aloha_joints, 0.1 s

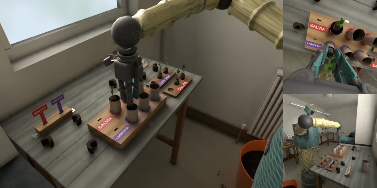R joints 105 28 82 112 102 85 -101, 633 35 1009, 0 0 -100, 6 -100 0, 21. Torso joints 614. Camera 258 434 1451, 49 -61 -62, -78 -62 0
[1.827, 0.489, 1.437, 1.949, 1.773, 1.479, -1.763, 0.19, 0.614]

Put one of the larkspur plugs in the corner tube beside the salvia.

[1.823, 0.491, 1.432, 1.953, 1.767, 1.474, -1.760, 0.18, 0.614]
